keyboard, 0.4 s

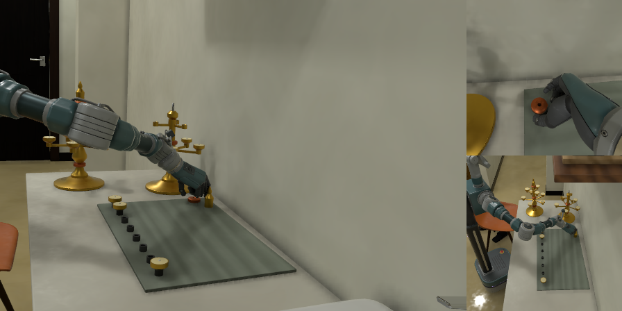R -92 456 1546, 3 87 50, 100 0 -5, 36, tips 15 11 125, 15 83 126, 6 43 74, -10 40 66, -21 39 60. Base. Camera 495, 1 20 98, 100 -7 0

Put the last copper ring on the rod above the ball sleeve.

> f16 w4 x8 thumb 0 4 0 index 0 -5 0
